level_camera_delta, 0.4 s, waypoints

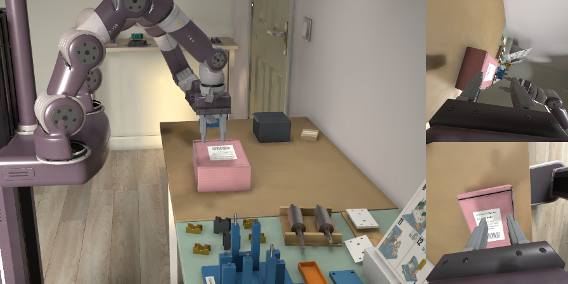R 3 507 1422, 2 100 1, -100 2 -10, 42. L 5 500 1648, 46 30 -83, 14 -95 -26, 60. Base. Camera 646, 0 34 94, 100 -1 0

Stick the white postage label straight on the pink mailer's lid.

R470493376498500501518 L501500500500500500500 B500500500
